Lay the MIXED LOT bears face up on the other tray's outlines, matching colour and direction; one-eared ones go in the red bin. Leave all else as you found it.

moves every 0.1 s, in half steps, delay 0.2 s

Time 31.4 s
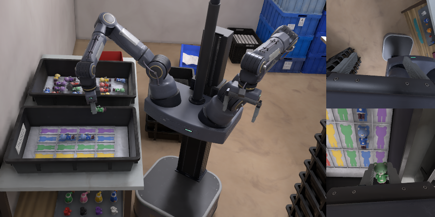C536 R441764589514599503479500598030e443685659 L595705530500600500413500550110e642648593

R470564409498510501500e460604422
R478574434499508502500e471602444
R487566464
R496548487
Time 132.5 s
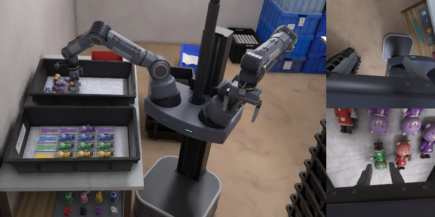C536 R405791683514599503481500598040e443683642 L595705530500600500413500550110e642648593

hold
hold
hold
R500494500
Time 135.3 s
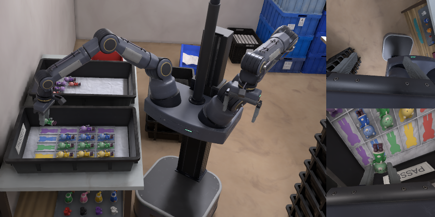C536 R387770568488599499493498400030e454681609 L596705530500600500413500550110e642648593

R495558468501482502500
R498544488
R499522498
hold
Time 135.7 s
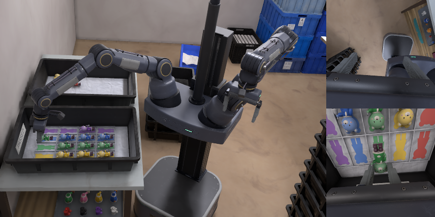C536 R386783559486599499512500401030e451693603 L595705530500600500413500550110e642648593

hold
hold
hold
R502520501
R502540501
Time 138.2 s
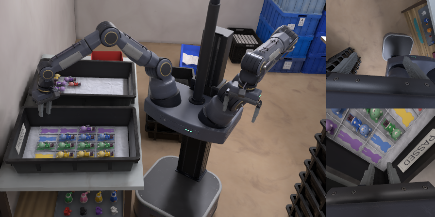C536 R386763589489599491425486435029e457669621 L596705530500600500413500550110e642648593

R503492608485596486500e509480535
R503494606485594484500e504486534
R503498606487592483500
R505502605488592483500
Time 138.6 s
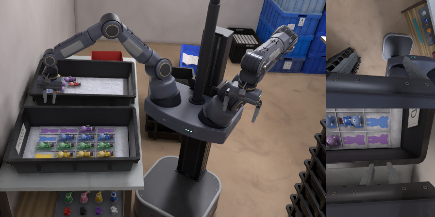C536 R387762611492599486400492500029e459665630 L596705530500600500413500550110e642648593

R505504607488592481500
R504508603488592481500
R502512604490592480500
R504518603491590478500
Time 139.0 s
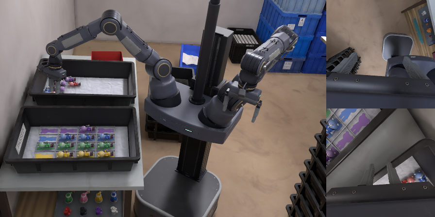C536 R387763633495598482423508563029e457665636 L595705530500600500413500550110e642648593

R505528605491592476500
R504540601491590478500
R504554589494572481500e460552520
R504566570496548487500
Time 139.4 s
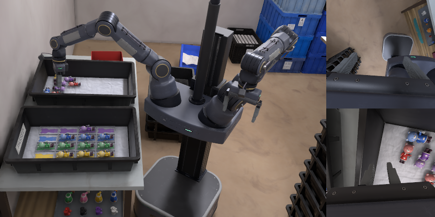C536 R388769655498597477480522596029e451671642 L595705530500600500413500550110e642648593

R502560541498526492500
R501544518
R501522504
hold
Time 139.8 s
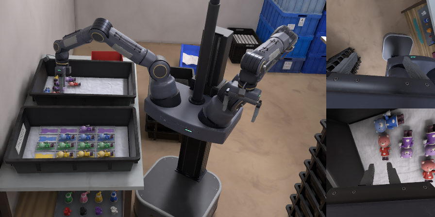C536 R388781665499597476505524597029e444681645 L595705530500600500413500550110e642648593

hold
hold
R502520501
R502542499
R502548499
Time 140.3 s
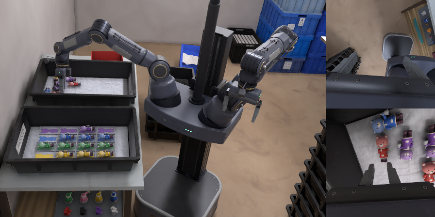C536 R388782665499597476504524597029e444682646 L595705530500600500413500550110e642648593

R500536500500500500483
R502522501
hold
hold
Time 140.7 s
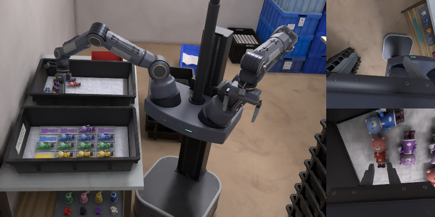C536 R388792665499597476504524597029e441687646 L595705530500600500413500550110e642648593

hold
hold
R502494499
R502478499
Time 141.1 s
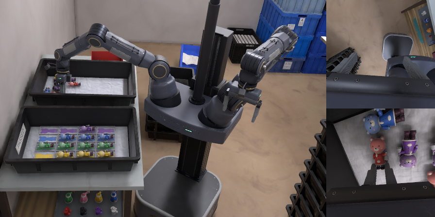C536 R388792665499597476504524597018e441687646 L595705530500600500413500550110e642648593

R502458499500500500490
R503426495
R504402484
R508392456500498500500e542436473
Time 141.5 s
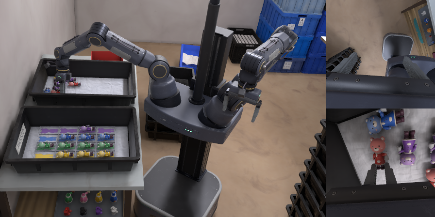C536 R388786665499597476504524597018e444682646 L595705530500600500413500550110e642648593

R510396424500496500500e549434460
R514424393500496500500
R517454376500496500500
R518480367500494500500
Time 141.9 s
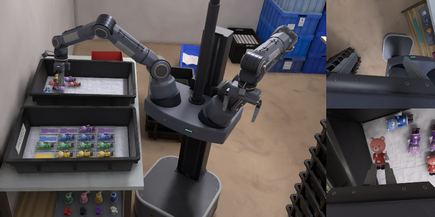C536 R389765653499597476502524597018e453669639 L595705530500600500413500550110e642648593

R516490361500494500500
R517498363500496500500
R517500363498496501500
R516498366498494501500e516504441
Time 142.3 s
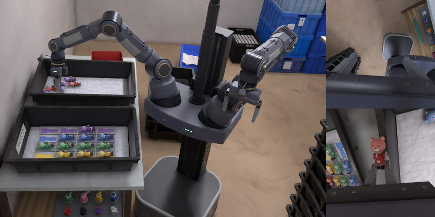C536 R392761625500597476499524597018e460664628 L595705530500600500413500550110e642648593

R516498366
R517500363500496500500
R517502363500494500500
R518504365
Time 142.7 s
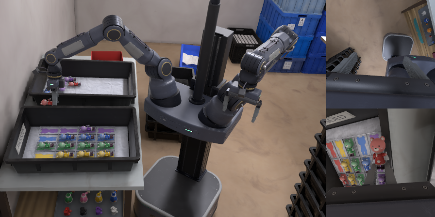C536 R396762595501597476496524597018e463666616 L595705530500600500413500550110e642648593

R517508363498496501500
R518514365498496501500
R515520370498494501500
R516530368
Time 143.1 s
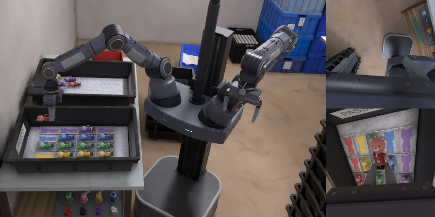C536 R399763566502597476493524597018e464673603 L596705530500600500413500550110e642648593

R515542376498496501500
R513558392
R508568422
R503562455
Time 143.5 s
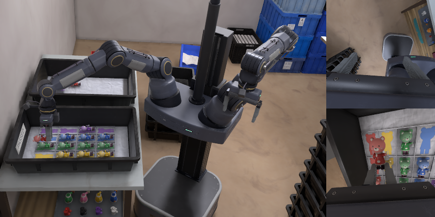C536 R402771539503597476489524596018e463689590 L596705530500600500413500550110e642648593

R501546483
R501524498
hold
hold
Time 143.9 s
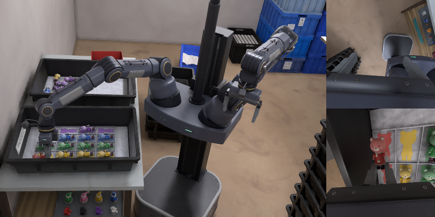C536 R403783530503597476489525596018e462698586 L596705530500600500413500550110e642648594

R501498502
R501502502
R501520502502498499500e498522494
R499538502e496534493
R499540502e496530495
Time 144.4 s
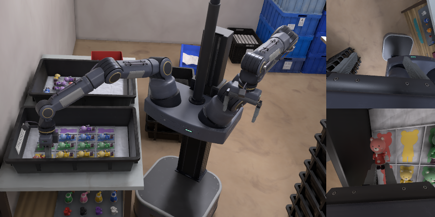C536 R403784530502597476489525596018e462700586 L596705530500600500413500550110e642648593

R499528502500500500511e499522496
R502510501
R502502501
hold
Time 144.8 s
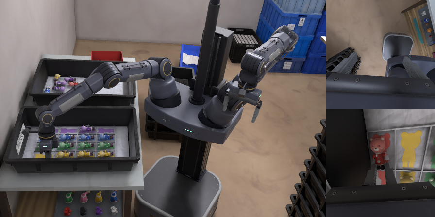C536 R403791530503597476489524596018e461705585 L596705530500600500413500550110e642648593

R501496502
R501482502
R501460504
R500432515
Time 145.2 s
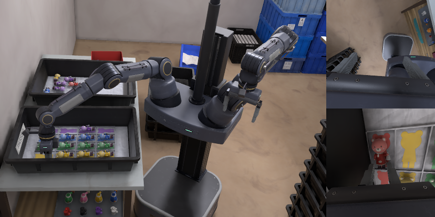C536 R403791530503597476488524596029e461704585 L596705530500600500413500550110e642648593

R497414532
R493410565501502502500
R489420595502504501500
R486438619504504499500
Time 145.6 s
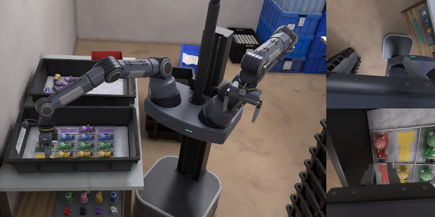C536 R402777534503597476489524596029e463690589 L596705530500600500413500550110e642648593

R485454628504504499511
R483470631504504499500
R484476632504504499500
R484484634506504500500e496464549
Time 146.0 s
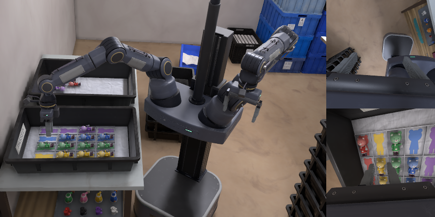C536 R399765559502598478491522597029e464675602 L596705530500600500413500550110e642648593

R484488639506504500500e496470549
R486492632504504499500e492478548
R483494637504504499500
R484496632504504501500
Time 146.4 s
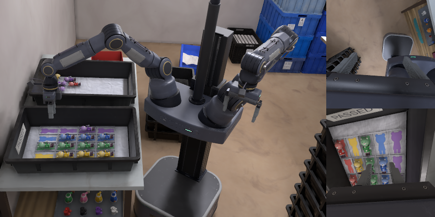C536 R395762587501598481494519598040e463668613 L596705530500600500413500550110e642648593

R483498637504506501500
R485500636504506501500
R483502637504504501500
R485506636504504501500
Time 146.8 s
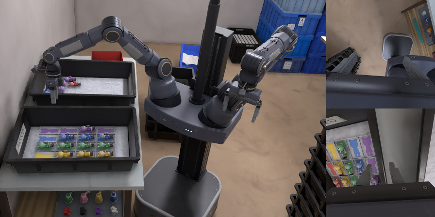C536 R392761616501599484498516599040e459666624 L596705530500600500413500550110e642648593

R484510634504504501500
R484514632504504501500
R484520634504504501500e463536543
R486530632504504501500
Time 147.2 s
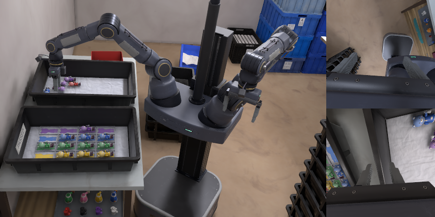C536 R388763644500599487501513599040e454669634 L595705530500600500413500550110e642648593

R486540627504504501500
R488552606502504499500
R491560580
R495556545
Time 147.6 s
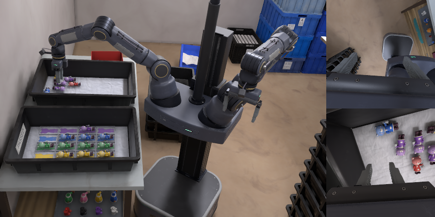C536 R384771671500599489504511599040e445680645 L595705530500600500413500550110e642648593

R500542521
R502522506
hold
hold
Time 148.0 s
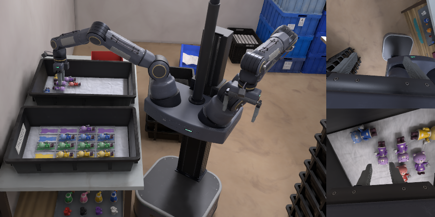C536 R383782680500599489504511599040e441687649 L595705530500600500413500550110e642648593

hold
hold
R502522501501500502500
R502544501
R504552501
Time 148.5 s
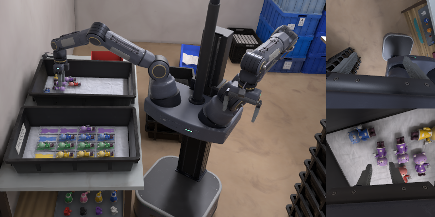C536 R383782680500599489504511599040e441687649 L595705530500600500413500550110e642648593

R502538499500500500485
R502520499
hold
hold
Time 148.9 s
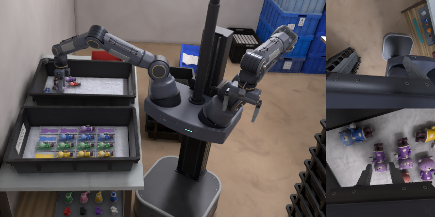C536 R383792680500599490504510599040e439692649 L595705530500600500413500550110e642648593

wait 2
R502496501500500500492
R502482501
R502460499
R502432493501494502500e516462485
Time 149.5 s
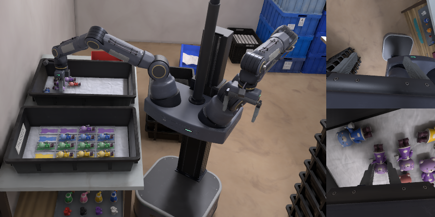C536 R383792680500599490504510599030e439691649 L595705530500600500413500550110e642648593

R502410485502484501500
R500396460503458503500
R502402439504430507500
R503424420506414506500
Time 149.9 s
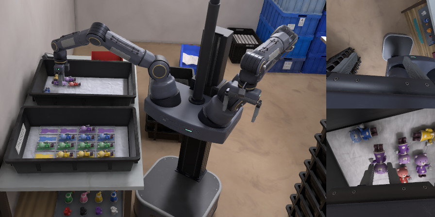C536 R383777678499600491495509599030e444681646 L595705530500600500413500550110e642648593

R502442410508406506500
R499460402507404504500
R499472400506404505500
R500482398506404505500
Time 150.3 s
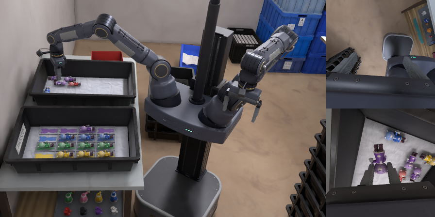C536 R383762660499600495437503578030e452670640 L595705530500600500413500550110e642648593

R502488397505406503500
R502492395507404502500e508498464
R500496396506404500500
R500498398506406500500
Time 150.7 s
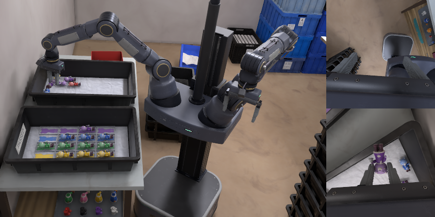C536 R383759638499600499402499519030e455668634 L595705530500600500413500550110e642648593

R500498398506406498500
R501498399506406498500
R500500396505404496500
R500502398505406496500
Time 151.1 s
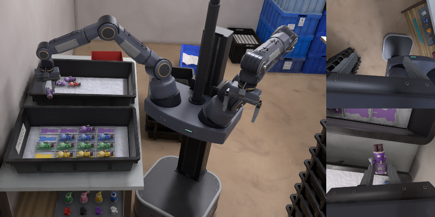C536 R383759616499600504413501451030e454670627 L595705530500600500413500550110e642648593

R501508406507408496500
R502536424506412494500
R502568443506414492500e478554461
R500592466505430494500
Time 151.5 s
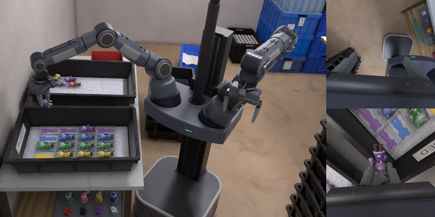C536 R383760595498600508464507407030e451678619 L595705530500600500413500550110e642648593

R499594484503450497500
R501574496499472498500
R502548499
R502522501500498500500
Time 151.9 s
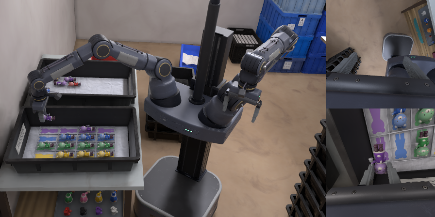C536 R383779589499599511509511401030e447689614 L595705530500600500413500550110e642648593

hold
hold
hold
R501520502
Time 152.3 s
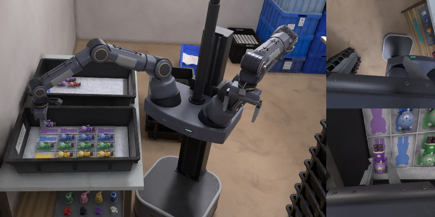C536 R383784588499599511511511401030e446690614 L595705530500600500413500550110e642648593

R501540502500498500500
R502540501
R502526501500498500510
R502512501
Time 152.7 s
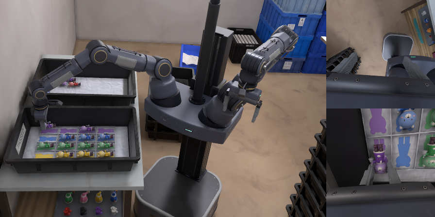C536 R383789589499599511512511401030e445694613 L595705530500600500413500550110e642648593

hold
hold
R502496501
R502480501
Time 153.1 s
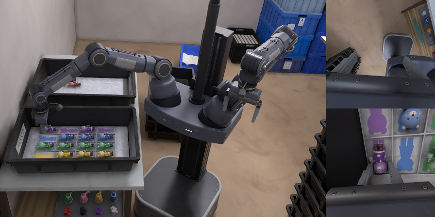C536 R383792589499599511513511401040e444695613 L595705530500600500413500550110e642648593

R501458502
R501426502499504502500
R504400505499508502500
R502378514499516502500
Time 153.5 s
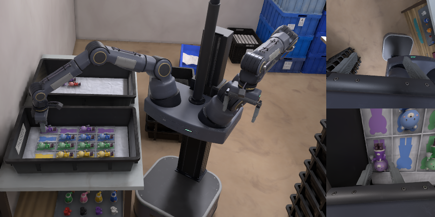C536 R383786589499599511512511401040e446690614 L595705530500600500413500550110e642648593

R505374530498526501500
R506398553497534503500
R505428580497538503538
R506464609497542503500e521454548
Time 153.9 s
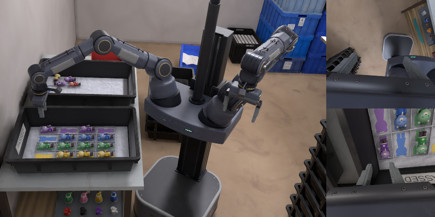C536 R383762593498600509498509400040e452676621 L596705530500600500413500550110e642648593

R507486627497544503500
R509498639496546501500
R508498638496546501500
R509498641497548503500
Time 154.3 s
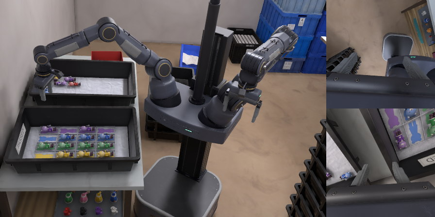C536 R384755616498600507468506406070e456667632 L595705530500600500413500550110e642648593

R510498635497544503500
R508500636498544501500
R508502636498546501500
R508504638496546501500
